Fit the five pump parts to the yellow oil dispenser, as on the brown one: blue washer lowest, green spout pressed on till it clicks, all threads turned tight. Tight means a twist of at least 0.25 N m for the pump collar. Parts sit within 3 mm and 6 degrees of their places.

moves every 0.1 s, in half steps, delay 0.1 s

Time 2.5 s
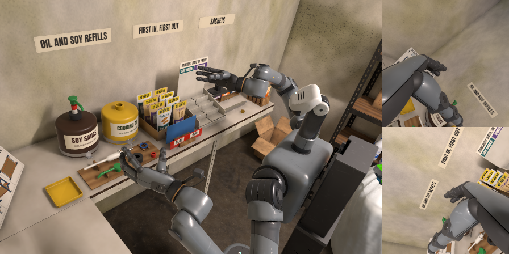C535 R525614506405487473470522593096t517487622i529606624m506607625r482607621e633642555 L478635401465489593592511536096t517513622i529394624m506393625r482393621e573707338

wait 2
R499506496498498499500
R499516490494494495500
R499526482489490493500e506498500
R499534475484488488500e509494502
R501542470481484485500e508496500
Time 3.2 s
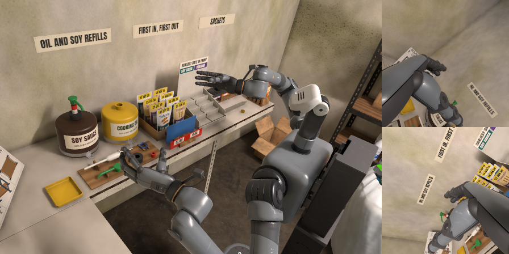C535 R524618503406489468467529590096t517487622i529606623m506607625r482607621e634642555 L478635401465489593592511536096t517513622i529394624m506393625r482393621e573708338

R504550463476482482500e511496501
R506556458469480480500e511498501
R511560453464478477500e513498500
R515562447457478475500e515496500
R522560443450478471500e515498500
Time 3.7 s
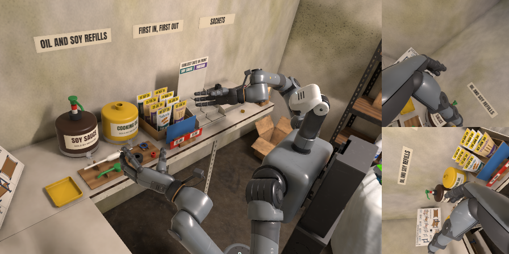C535 R526633491411495454460559570096t517487622i529606623m506607625r482607621e636642555 L478635401465489593592511536096t517513622i529394624m506393625r482393621e573707338

R530554441443480469500e516500499
R534546440438482469500e516500499
R536534439431486466500e516496499
R534518440424488464500e515498500
R531500443421492465500e512498498
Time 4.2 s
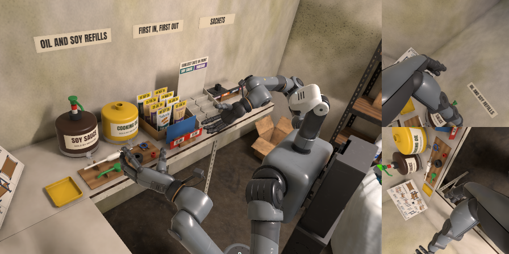C535 R535645475417490445477596517096t517487622i529606623m506607625r482607621e640641555 L478635401465489593592511536096t517513622i529394624m506393625r482393621e573707338

R526484446415496467500e512496498
R517466453411500468500e510496499
R507450467409504469500e506496498
R494440481407510470500e502498499
R481436499408516471500e499496498
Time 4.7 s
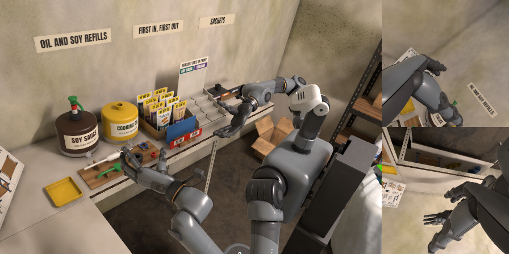C535 R540637463411476461506579439096t517487622i529606623m506607625r482607621e643639555 L478635401465489593592511536096t517513622i529394624m506393625r482393621e573708338

R468440518408522471500e496498499
R455450537412530470500
R449466553415536469500
R447488566421540467500e491498498
R447512579426544464500e492500500
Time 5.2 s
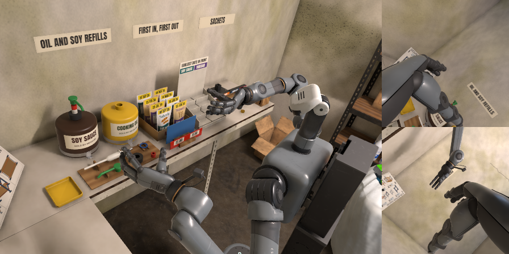C535 R528624474401489505495506400096t517487622i529606623m506607625r482607621e642636554 L478635401465489593592511536096t517513622i529394624m506393625r482393621e573707338

R451536586434546461500e491496498
R461554585442548461500e491494498
R472570581448550459500e491494498
R486582577454550459500
R498586570463546459500
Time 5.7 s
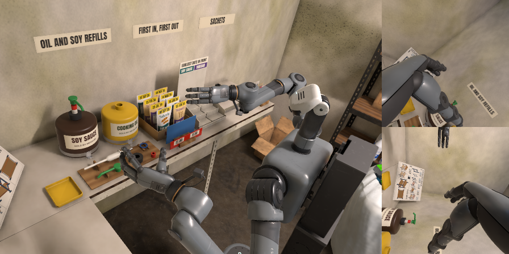C535 R518640498417539540446464424096t517487622i529606623m506607625r482607621e640635554 L478635401465489593592511536096t517513622i529394624m506393625r482393621e573707338

R508588562469544459500
R519586555474542462500
R526578544479538465500
R529570535482532468500
R531560528487528472500
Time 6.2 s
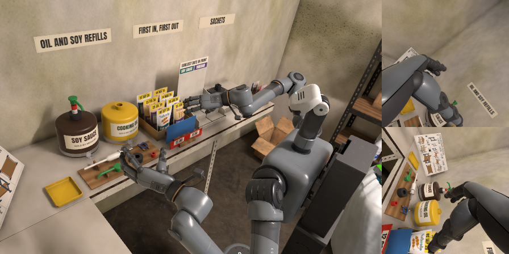C535 R523664513456575550412475461096t517487622i529606623m506607625r482607621e639634553 L478635401465489593592511536096t517513622i529394624m506393625r482393621e573707338

R530550522491524476500
R524538518492518480500e496490495
R518528511495512485500
R512516507498508492500
R507508502499504496500
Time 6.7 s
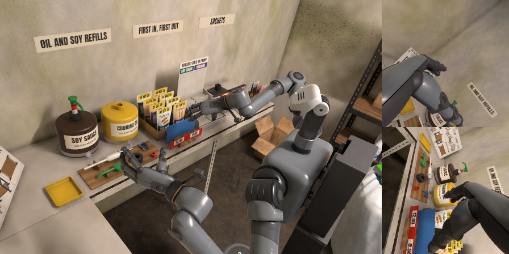C535 R531676518480584550403490478096t517487622i529606623m506607625r482607621e638632552 L478635401465489593592511536096t517513622i529394624m506393625r482393621e573708338

hold
hold
hold
B504500502
B514500508
B527500516
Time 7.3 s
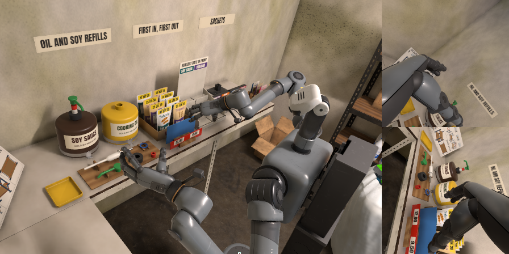C535 R531676518481585550403491479096t517487622i529606623m506607625r482607621e638632553 L478635401465489593592511537096t517513622i529394624m506393625r482393621e572707339

B539501525
L491504505 B549501531
B557502534
B561502535
B561502535
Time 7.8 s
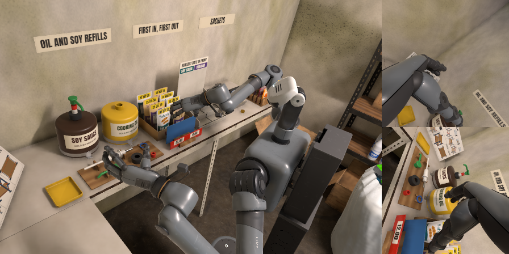C535 R506676523477585548405491470096t517487622i529606623m506607625r482607621e608632567 L463635401456489589589511545096t517513622i529394624m506393625r482393621e563708348

B559502533
B554502531
B545501526
B535501519
L506498500 B522500512
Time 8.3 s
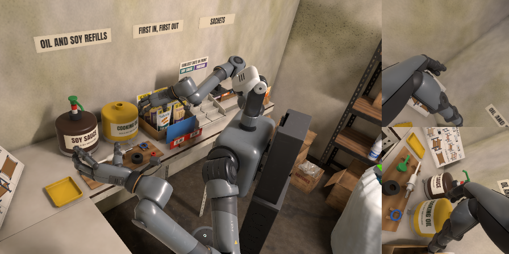C535 R469677526471585544409491459096t517487622i529606623m506607625r482607621e567632583 L442636400445489583582511556096t517513622i529394624m506393625r482393621e550708359

hold
L508496498
hold
R502498500
hold
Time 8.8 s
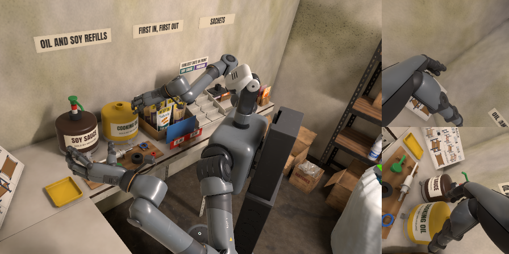C535 R464676526470585544410491457096t517487622i529606623m506607625r482607621e559632585 L440635400444489582581511557096t517513622i529394623m506393625r482393621e547707361

hold
hold
hold
hold
hold
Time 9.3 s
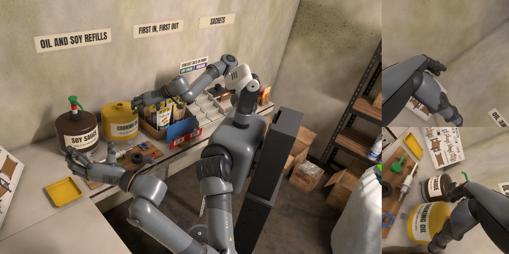C535 R464676527470585544410491457096t517487622i529606623m506607625r482607621e559632585 L440635400444489582581511557096t517513622i529394623m506393625r482393621e547707361

E498499
E481494
E453486
E424477
E410472
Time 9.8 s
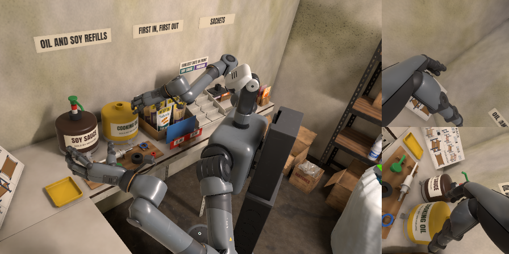C535 R464676527470585544410491457096t517487622i529606623m506607625r482607621e559632585 L440635400444489582581511557096t517513622i529394623m506393625r482393621e547707361

E417474
E444483
hold
hold
hold
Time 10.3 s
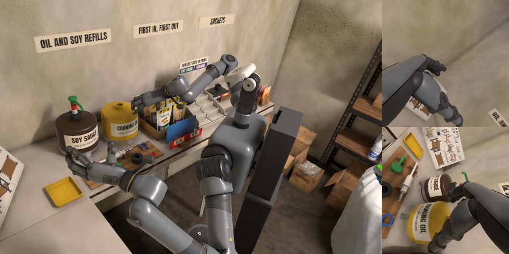C535 R464676527470585544410491457096t517487622i529606623m506607625r482607621e559632585 L440635400444489582581511557096t517513622i529394623m506393625r482393621e547707361

hold
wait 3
Rm500495500r500499500
Rm500471496r502482501
Rm500447478r504452490
Ri500499500m500448461r505438462
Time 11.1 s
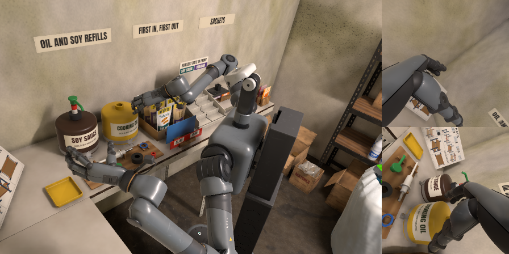C535 R464676527470585544410491457096t517487622i529606623m506597624r482602622e559632585 L440635400444489582581511557096t517513622i529394623m506393625r482393621e547707361

Rm500469457r503457451
Rm500489472r501483463
Rr500498481
Rr500500492
R500504500t500502501i499494502r500500495 L498500504
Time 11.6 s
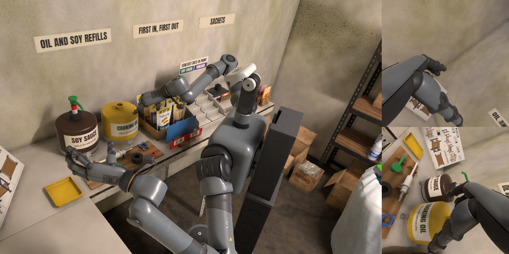C535 R464676527470585544410491457071t517487622i529605624m506544576r487540572e559632585 L440635400444489582581511557096t517513622i529394623m506393625r482393621e547707361

R499538503t500507502i499487502 L478504533489508501500
R498580505499500498500t500511502i499486501 L453508568476516502500
R495600507496500498500t500508501i500496500 L439512583470520503500
R494604506t500505500i500498499e482550508 L439512587470520503500
R498602505497500499500t500503500i500499500e486548508 L443510585471520502500
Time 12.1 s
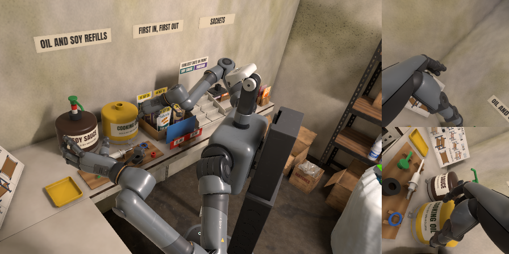C535 R463690527471586543410491457054t517497624i528591625m506544575r487540567e557640587 L431637412453500588586520546096t517513622i529394623m506393625r482393621e535703357

R502598503t500504500 L443510585470520503500
R500588504497500499500t500502500i500497500 L442510584470520503500
R498576504t500510501i499488500m500500498r500500498 L439512587470520503500
R498552504499498498500t499500500i500499500m500500499r500499500 L439512587471518502500
R501530502t499500500i500504500 L441510586471520502500
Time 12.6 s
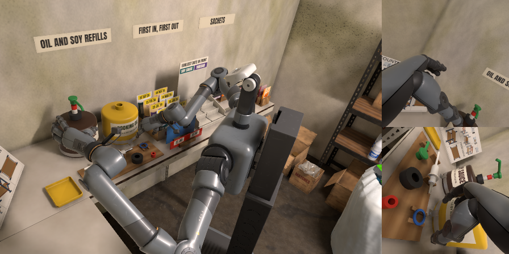C535 R463715528472587541410491457046t517502624i527587625m506544575r487541566e553653588 L415641436471525592592532521096t517513622i529394623m506393625r482393621e511688354

R503514501t500497499m500500501r500500501 L441508586470520503500
L441510586470518503500
L443510583472518504500
L444508575474516503500
R500500500 L448506571477516504500
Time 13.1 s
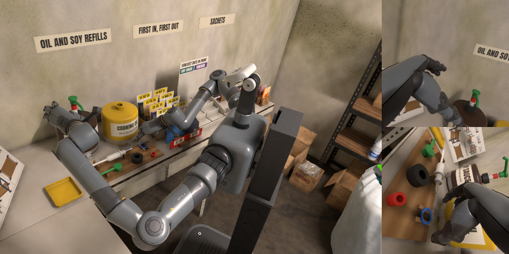C535 R463720528472587541410491457048t517502624i528590625m506544575r487540567e553656588 L400645460487550586593536493096t517513622i529394623m506393625r482393621e487671363

R500500500 L455506567479516503500
L465506556483512503500
L479502540489506501500
L491502521494504501500
L499500507
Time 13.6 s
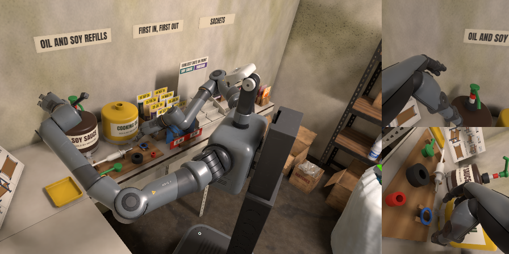C535 R463720529472587541410491457048t517502623i528590625m506544575r487540567e553656588 L389647475496564577590535476096t517513622i529394623m506393625r482393621e470668380

hold
hold
R500502500t500501500
R498514501t500505500i500496500
R496526500t500505500
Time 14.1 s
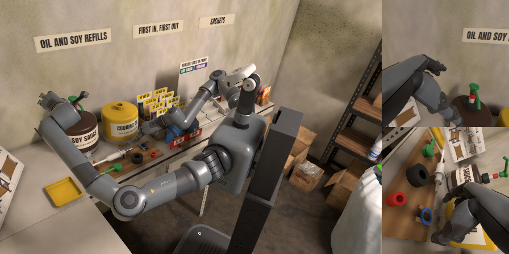C535 R463720528472587541410491457048t517503623i528590625m506544575r487540567e553656588 L389647476496565576590535474096t517513622i529394623m506393625r482393621e470668381

R495530498t500505500i500496500e489512497
R495530498t500504500i500496500
R497526502500502500500t500504500i500496500
R500522500t500504500i500496500
R500520500i500496500
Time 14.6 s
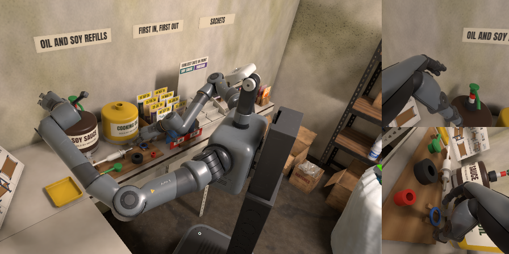C535 R462728528473587541410492457037t517510623i527583625m506544575r487540567e551660587 L389647476496565576590535474096t517513622i529394623m506393625r482393621e470668381

R500520500t500503500i500495500
Ri500495500
Rt500503500i500495500
Rt500503500i500495500
Rt500504500i500495500
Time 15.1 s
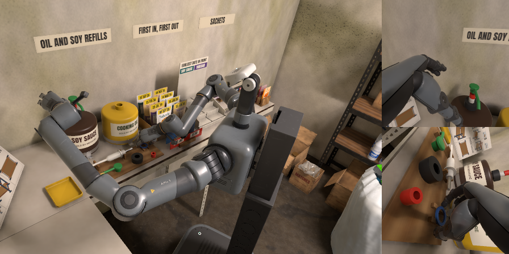C535 R462731528472587541410492457030t517514623i526576625m506544575r487540567e550663587 L389647476496565576590535474096t517513622i529394623m506393625r482393621e470668381

Rt500504500i500494500
Rt500504500i500494500
Rt500504500i500499500
Rt500502500i500496499
Rt500506499i499492498m500500498r500500498
